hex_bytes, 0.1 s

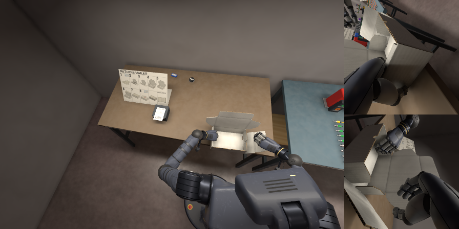R 474 1032 320, 2 64 76, -93 -26 25, 27, tips 15 26 124, 21 67 125, 4 68 125, -13 68 122, -28 70 109. L 185 1160 387, 11 89 44, -97 0 24, 3, tips 17 -42 122, 21 -60 124, 3 -60 124, -12 -59 121, -27 -61 110. Base. Camera 2022, -9 89 45, 99 10 0

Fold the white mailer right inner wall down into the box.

78E70879D7B884584FB93800800800800800800800800800800800800800800800800800800800800800FFF800800800800800800800800800800800800800800800800800800
